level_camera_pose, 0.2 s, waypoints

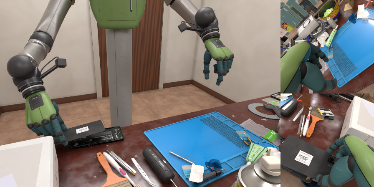R -218 340 465, 32 94 14, 38 1 -93, 39, tips 15 10 124, 15 85 125, 7 44 63, -10 41 56, -22 41 51. L 259 226 642, 3 100 1, -32 0 95, 29, tips 15 -16 124, 15 -77 125, 6 -44 74, -10 -40 66, -22 -39 60. Camera 382, 1 41 91, 100 -2 0
R446585366532594514538501407039t500500500i500500500m500500500r500500500l500500500 L565556411503600501468500595029t500500500i500500500m500500500r500500500l500500500

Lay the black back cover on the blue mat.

R446585366532594514538501407024t501520497i502480498m500501499r500502499l500501499 Lr501499500
